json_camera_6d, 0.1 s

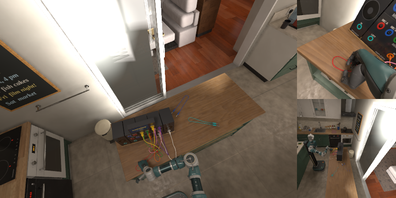R -58 619 1220, 0 60 80, -55 -67 50, 8, tips 18 30 107, 18 63 108, 6 43 74, -10 40 66, -22 39 60. Base. Camera 2213, -14 -52 -84
{"arm": {"position": [-0.058, 0.619, 1.220], "rotation": [-0.833, 0.443, -0.333, -0.554, -0.667, 0.498], "gripper": 0.008, "thumb": [0.018, 0.030, 0.107], "index": [0.018, 0.063, 0.108], "middle": [0.006, 0.043, 0.074], "ring": [-0.010, 0.040, 0.066], "little": [-0.022, 0.039, 0.060]}, "base": [0.000, 0.000, 0.000]}

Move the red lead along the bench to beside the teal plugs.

{"arm": {"position": [-0.073, 0.642, 1.224], "rotation": [-0.847, 0.424, -0.321, -0.532, -0.681, 0.503], "gripper": 0.008, "thumb": [0.018, 0.030, 0.107], "index": [0.018, 0.063, 0.108], "middle": [0.006, 0.043, 0.075], "ring": [-0.010, 0.040, 0.067], "little": [-0.022, 0.039, 0.060]}, "base": [0.000, 0.000, 0.000]}
